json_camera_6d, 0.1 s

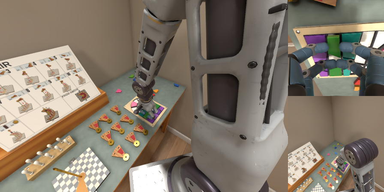R 24 108 605, 10 63 77, -77 -44 46, 18, tips 18 -20 131, 18 14 131, -18 7 128, -18 -7 128. Base. Head -12 44. Camera 1322, 0 -72 -70
{"arm": {"position": [0.024, 0.108, 0.605], "rotation": [-0.629, 0.642, -0.439, -0.771, -0.441, 0.460], "gripper": 0.018, "thumb": [0.018, -0.020, 0.131], "index": [0.018, 0.014, 0.131], "middle": [-0.018, 0.007, 0.128], "ring": [-0.018, -0.007, 0.128]}, "base": [0.000, 0.000, 0.000], "head": [-0.209, 0.769]}

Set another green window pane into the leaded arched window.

{"arm": {"position": [0.024, 0.112, 0.609], "rotation": [-0.630, 0.641, -0.438, -0.770, -0.442, 0.460], "gripper": 0.003, "thumb": [0.018, -0.015, 0.129], "index": [0.018, 0.005, 0.125], "middle": [-0.018, 0.006, 0.127], "ring": [-0.018, -0.005, 0.127]}, "base": [0.000, 0.000, 0.000], "head": [-0.207, 0.769]}
